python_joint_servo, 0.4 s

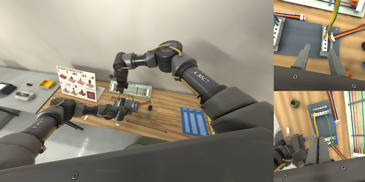R joints 88 -6 -109 69 -63 4 96, 553 48 252, 5 13 -99, 94 -33 1, 2. L joints 56 15 -114 90 -6 -54 103, 500 9 81, 58 -29 -76, -41 -91 3, 40. Torso joints 923. Base. Camera 123 -10 830, 59 -8 -80, -14 -99 0
right.servo_j([1.538, -0.103, -1.910, 1.202, -1.106, 0.068, 1.671])
right.gripper.move(0.002)
left.servo_j([0.971, 0.260, -1.993, 1.572, -0.103, -0.937, 1.794])
left.gripper.move(0.040)
torso.move(0.923)
base.move(0.000, 0.000, 0.000)

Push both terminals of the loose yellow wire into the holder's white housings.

right.gripper.move(0.000)
left.servo_j([0.968, 0.248, -1.963, 1.533, -0.131, -0.895, 1.805])
left.gripper.move(0.022)
